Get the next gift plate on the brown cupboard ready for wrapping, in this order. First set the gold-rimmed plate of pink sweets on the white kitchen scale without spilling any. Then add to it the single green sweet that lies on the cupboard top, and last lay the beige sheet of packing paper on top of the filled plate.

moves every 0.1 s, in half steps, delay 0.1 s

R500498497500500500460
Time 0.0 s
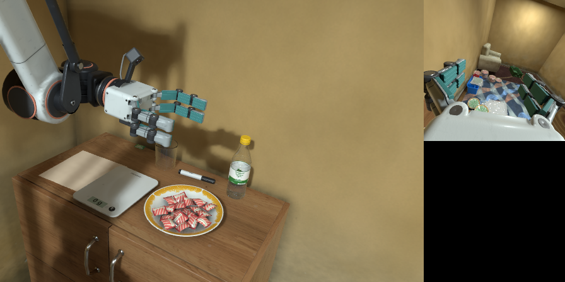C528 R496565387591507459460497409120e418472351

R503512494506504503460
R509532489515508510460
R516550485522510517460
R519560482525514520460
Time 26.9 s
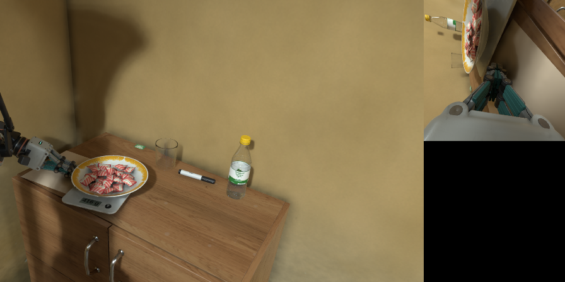C528 R404662479587548511452588494000e371547404

hold
hold
hold
hold
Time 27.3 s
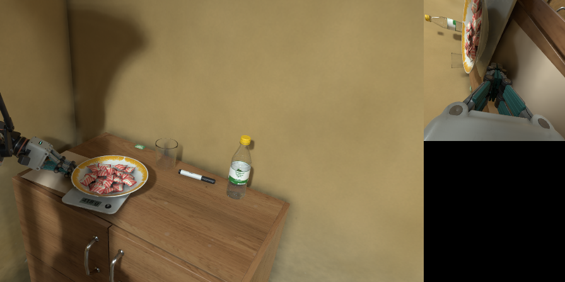C528 R404662479587548511452588494000e371547404

hold
R494492503501500504513
R491484506501502510500
R497482508500508517500
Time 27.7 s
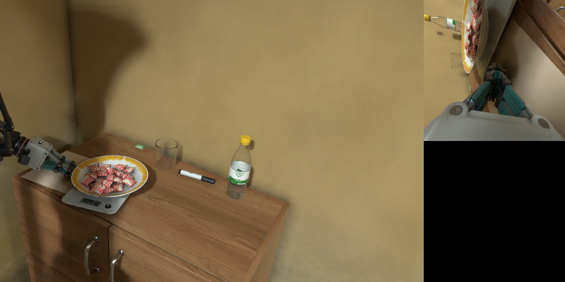C528 R403662480586549511451587494000e371546404

R503488511500512525500
R507490516501512530500
R510490516503512531500
R510492516504514533500
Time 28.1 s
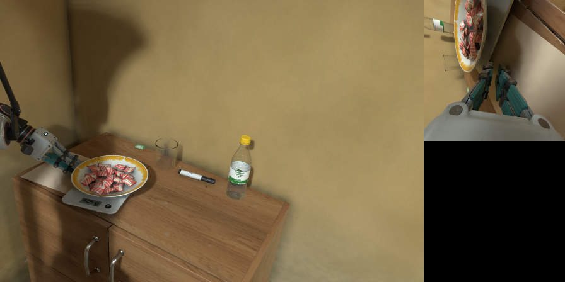C528 R403659483578563505437578499013e376539403

R511494514503514534500
R511494514501514533500
R513496513503514531500
R513498513503514531500
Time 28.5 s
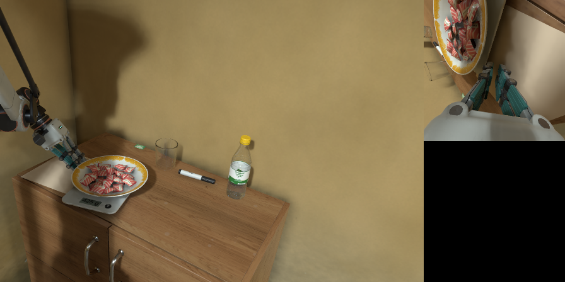C528 R405659486560580498420560508013e384532403

R514500511503512531500
R515500513503512531500
R514500511503512528500
R511500509501510524500
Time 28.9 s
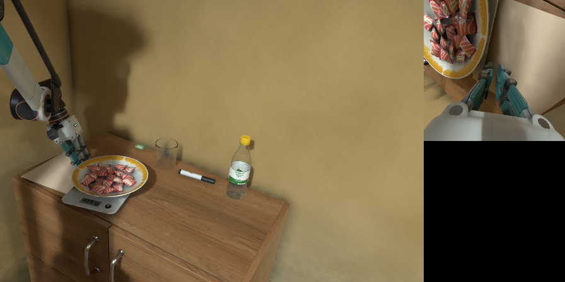C528 R408659490539592494410539518013e393529403

R507498504503508517500
R504496501503504509500
R501496499500500503500
R499498499
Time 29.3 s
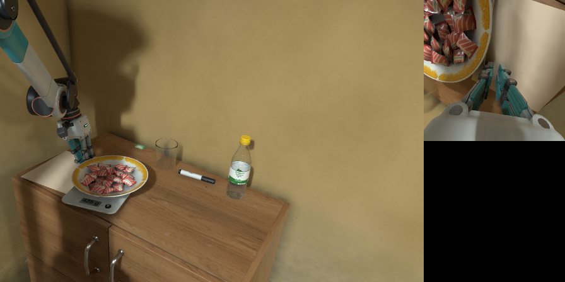C528 R410659491526596494407527523013e398528403

hold
hold
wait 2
R499498496
hold
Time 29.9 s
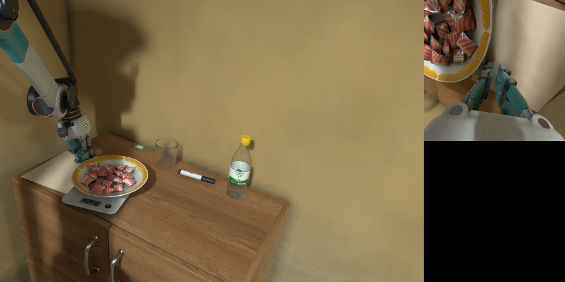C528 R410659491526596493407527523013e398528404

hold
hold
R500498497
R503500497
R503504497
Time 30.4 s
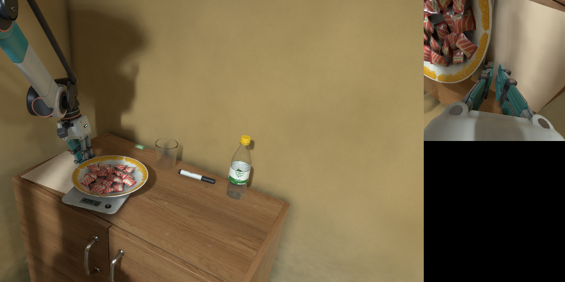C528 R410660491526596493407527523013e398528403

R501504499
R501504499
R500504497
R500496497
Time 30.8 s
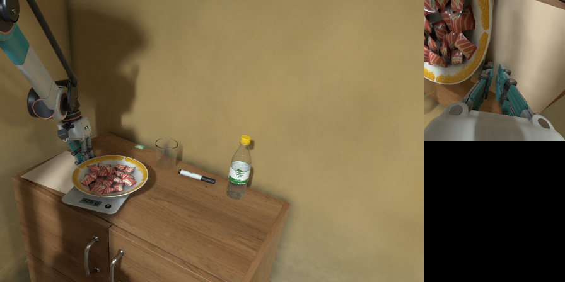C528 R410661491526596493406527523013e398529404

hold
R501498499
hold
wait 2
R500496497500500500519
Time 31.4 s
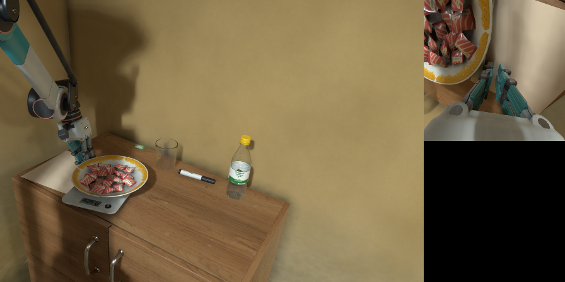C528 R410661491526596493407527523013e398529404

hold
R503496497
hold
hold
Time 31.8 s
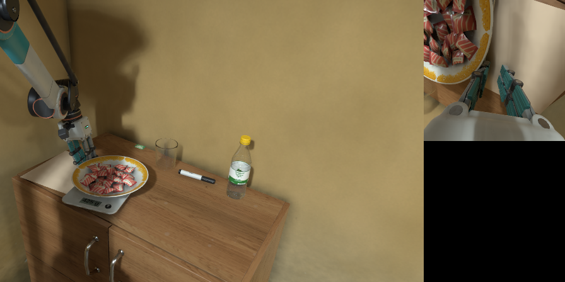C528 R411660491526596493406527523031e398528404

R501500499500500500481
hold
hold
hold
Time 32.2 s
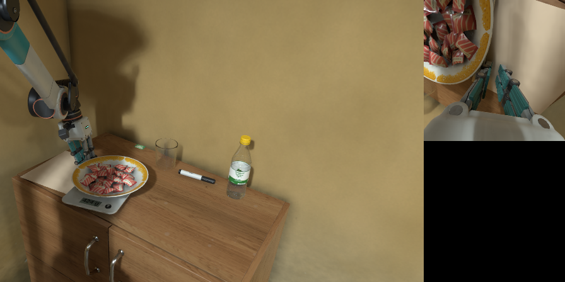C528 R411661491526596493406527523012e399529404

R500496497
R504494496
R507496496
R510498496
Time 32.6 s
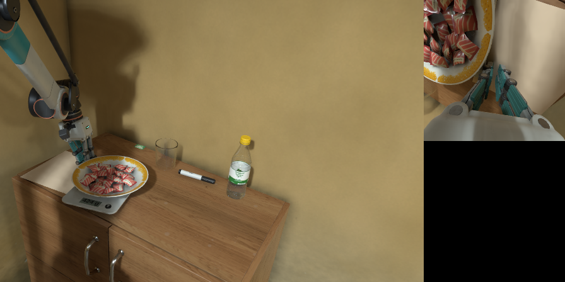C528 R412660490526596493406527523013e399528404

R510498496
R506500497
R503502497
hold
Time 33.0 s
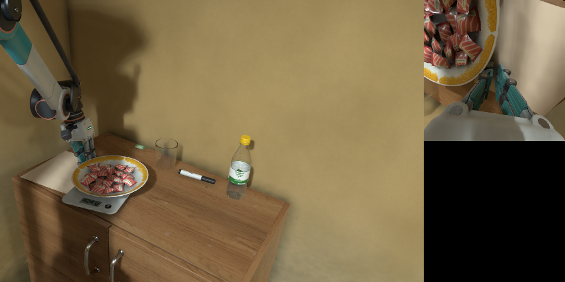C528 R413661490526596493406527523012e400528404

hold
R503502497500500500524
hold
R506502497
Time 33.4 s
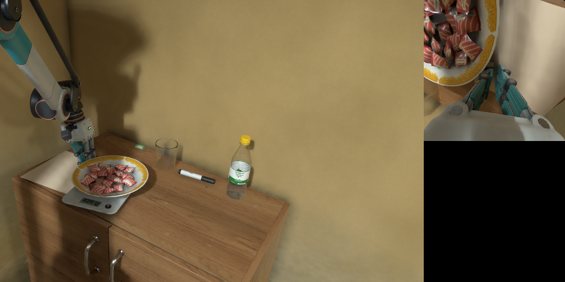C528 R413661490526596494406527523020e400528404

R506502497
hold
hold
hold
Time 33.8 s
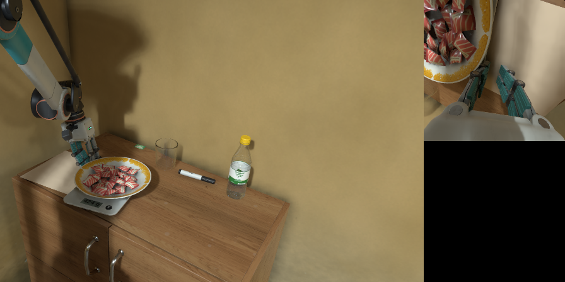C528 R413661490526596494406526523034e400528404

R492492500
R480478503
R480460506501496499500
R489448506501490499500
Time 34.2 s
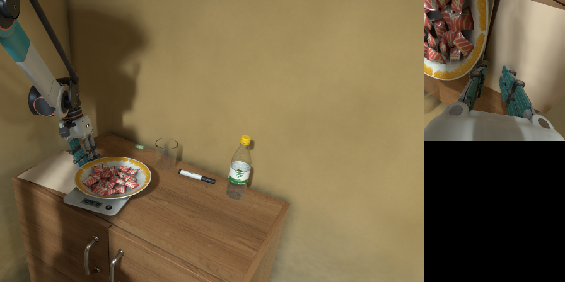C528 R411658491526596494406527523036e399527403

R497454506501478499500
R501468507503468500500
R506476509503462500500
R507476510503462500500
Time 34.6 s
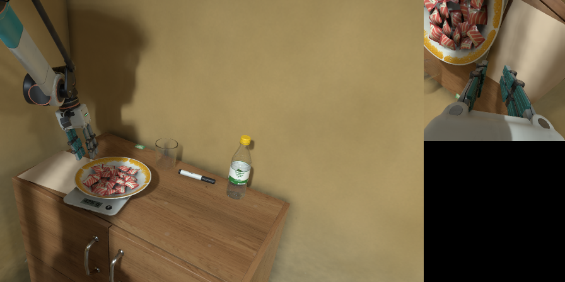C528 R410650493527596500404527505036e398520400

R511480511501462499500
R513482513503462497500
R517486514503462497500
R518488516501462496500
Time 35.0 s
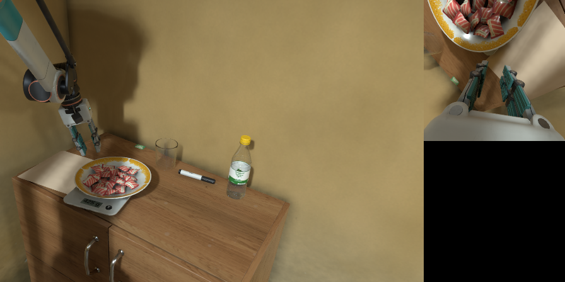C528 R413646496526596509407528476036e399515398

R520490517503464494500
R518490516503464494500
R520490514503462492500
R521490516503462492500
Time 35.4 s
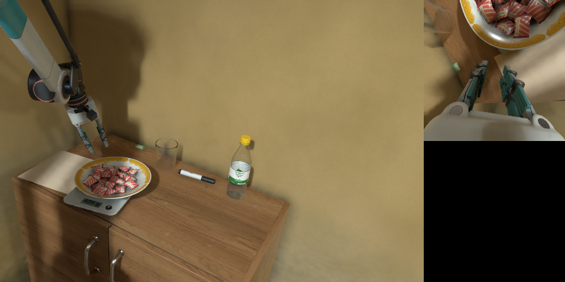C528 R417644500526595518419532451036e402514397

R520490517503464492500
R520490517503464489500
R520490514503464489500
R520490514503464489500
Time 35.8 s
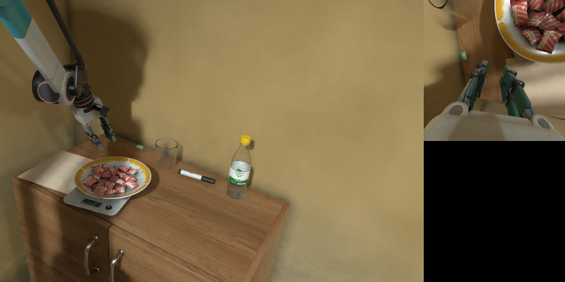C528 R422643504527592528439539431036e404513396

R518490516502466487500
R520490517503466486500
R520490517503464486500
R520490514503466486500
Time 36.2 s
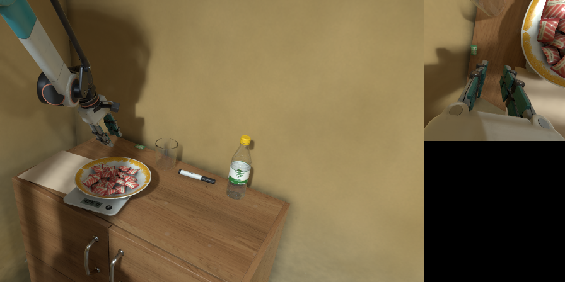C528 R426641509527589536464544418036e406512396

R520492514502466484500
R518492516502466482500
R520490517502468482500
R520490517503468483500
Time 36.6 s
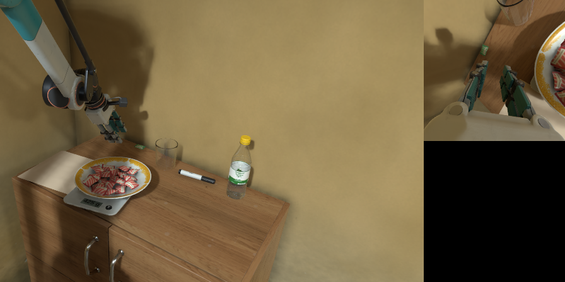C528 R431640513528585544493548412036e408512396

R518492516504466482500
R518494516503468480500
R518496516502470479500
R518498516503470477500
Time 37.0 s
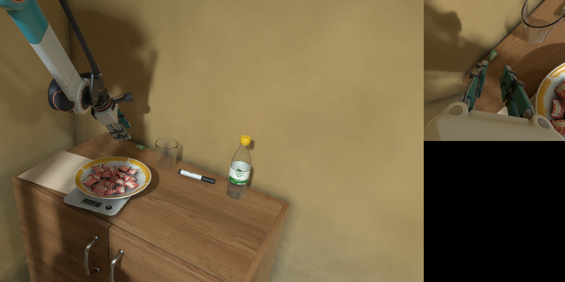C528 R435639517527581552522548415036e410513396

R518500516503468477500
R518500516500470477500
R515502516502472476500
R513506516502470476500
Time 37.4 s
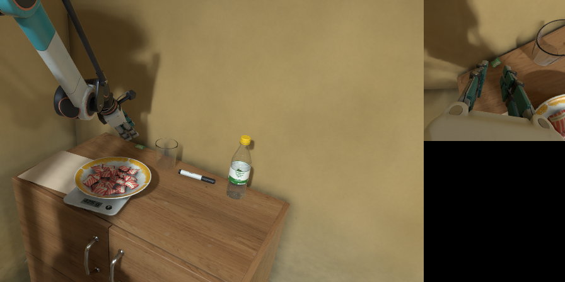C528 R440640521528575560549542424036e413516398

R513508516503472475500
R514510514503472475500
R511514514502472473500
R510514513502474473500
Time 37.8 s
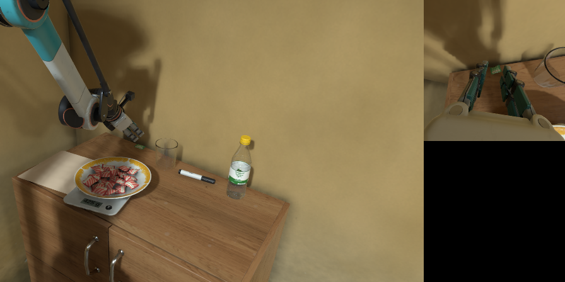C528 R443643525528569567572531438036e415521400

R507516510502474473500
R507516510502476473500
R506518511500476472500
R503518509500478472500
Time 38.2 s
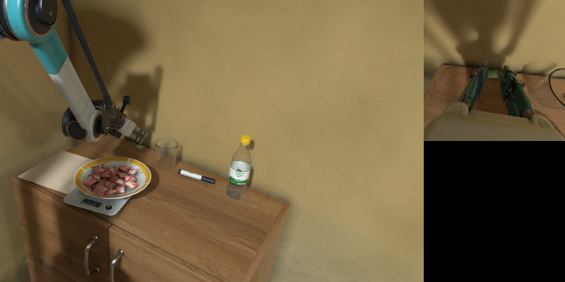C528 R445648528528562574589511456036e416529403

R503514506503482477500
R501508504503486483500
R500502500500492492500
R499498499
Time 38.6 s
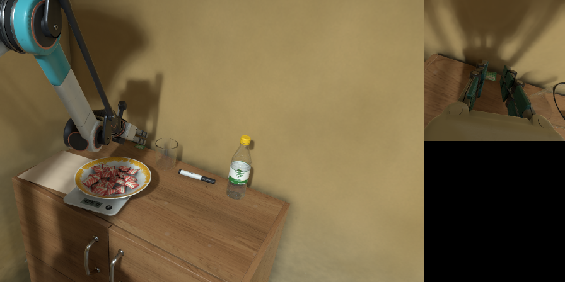C528 R445651530528557577594500466036e417533404

R500496497500500500500
hold
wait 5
R499504510500500500519
R501512521
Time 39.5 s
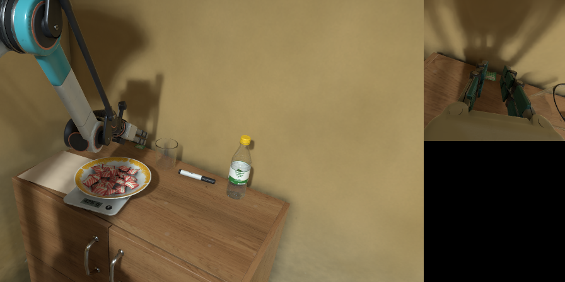C528 R446651530528557577594500466036e417534405

R503518523
R501518516
R500516508
R500514503
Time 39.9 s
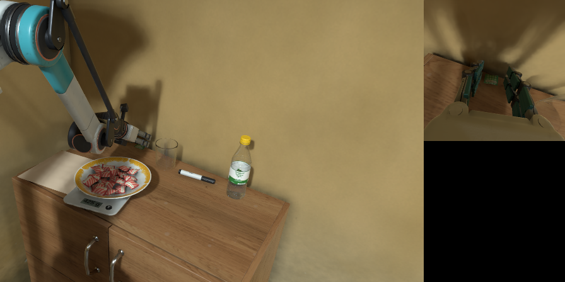C528 R446656534528557577594499466055e417539406

R500508500
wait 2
R500496497500500500463
hold
R499496499
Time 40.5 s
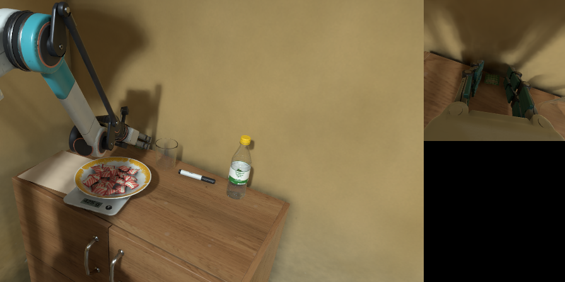C528 R446658535528557577594499466055e417542407

hold
hold
hold
hold
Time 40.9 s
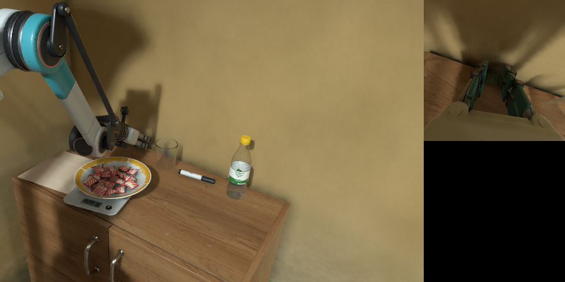C528 R446658535528557577594499466035e417542407

hold
R499468493497504503500
R499438484494510506500
R497418469491518506500
R496416453490522507500
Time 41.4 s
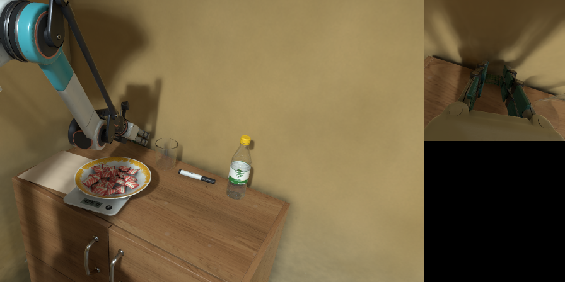C528 R446652534529560575593501463035e417535405

R495438429489524508500
R495468404489524508500
R494486394489522508500
R492496390487522507500
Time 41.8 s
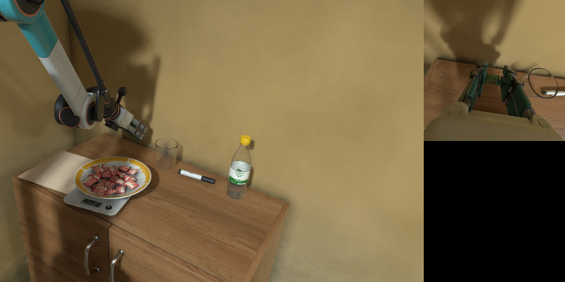C528 R445639519537568564585503447035e413517398

R492500390487522507500
R492500390487520507500
R491498388487520507500
R492500390487522507500
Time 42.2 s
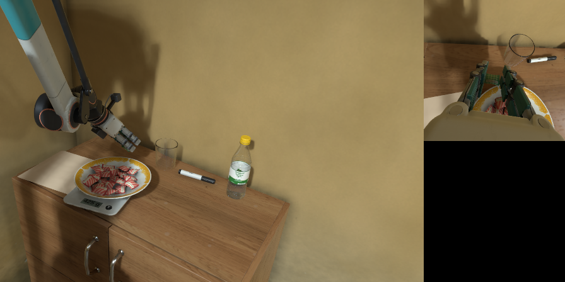C528 R444639495542575552576503435035e411506392

R494504397489522508500
R494510408489518508500
R495520432491512506500
R496530456496506501500
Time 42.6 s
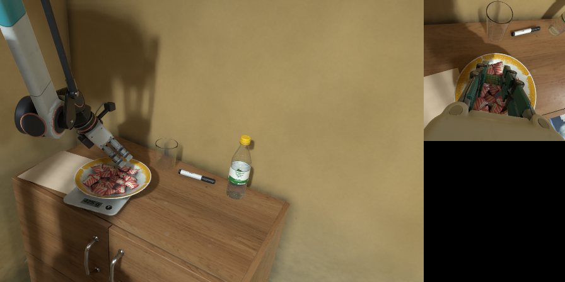C528 R442640472544581539565501424035e410499387

R497536475
R499532484
R500516492
hold
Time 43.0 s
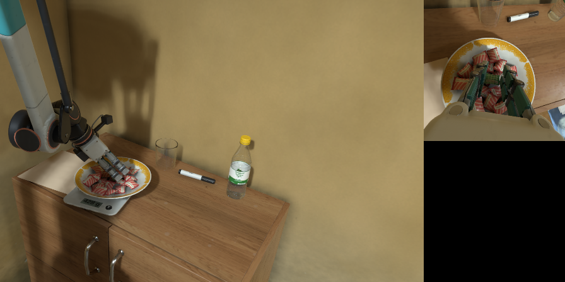C528 R442648466545582537563500422035e409503390

R499498496
hold
R499498499
hold
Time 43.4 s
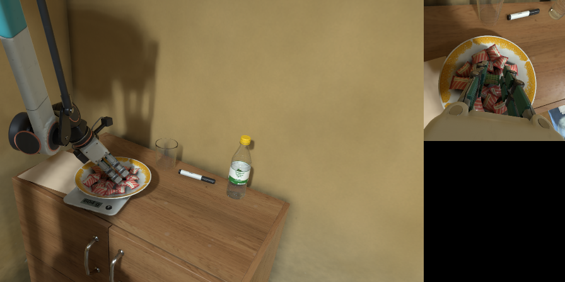C528 R442648465545582536563500422035e410504390

R499498499500500500514
hold
hold
hold
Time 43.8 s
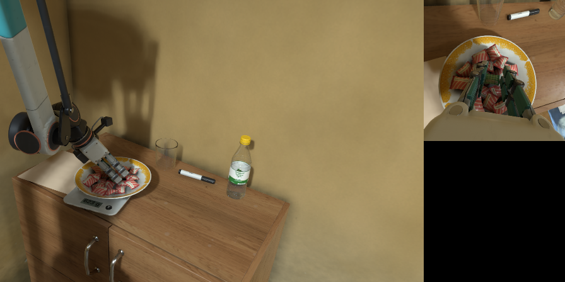C528 R442648465545582536563500422035e409504390

hold
hold
hold
hold
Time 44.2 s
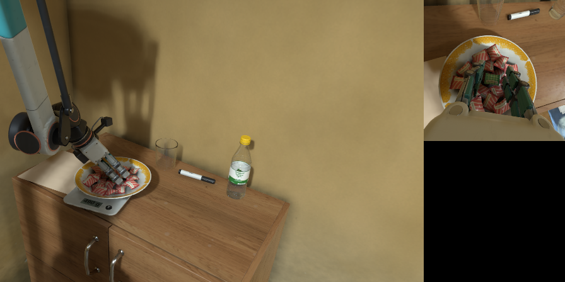C528 R442648465545582536563500422050e409504390

R500486497500498500500
R500466500500492500500
R484454510501484499500
R459458527501476499500
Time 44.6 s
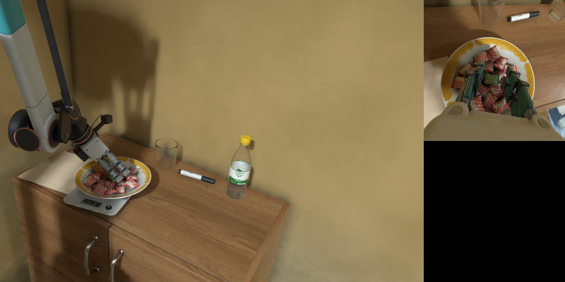C528 R442645466544582537565500424050e410501388

R435472542501474499500
R422486552504474499500
R419496555504474499500
R419498555504474499500
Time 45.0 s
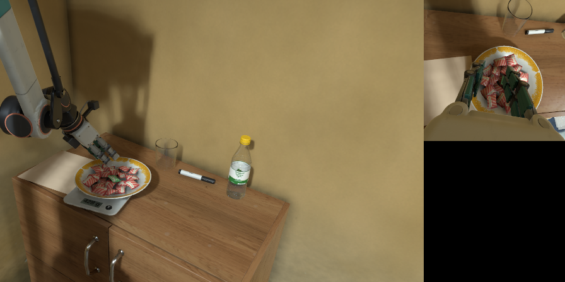C528 R429639474537581546578500437050e405498386

R418498553503472500500
R416498555503472500500
R425510549503476500500
R436528541503480500500
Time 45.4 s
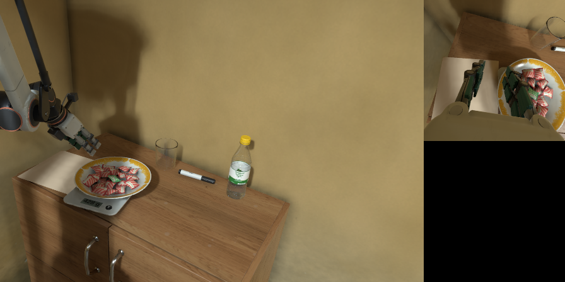C528 R410639487527580554589500455050e398501388

R455544531503486500500
R470558518
R483558508500498500500
R490546504
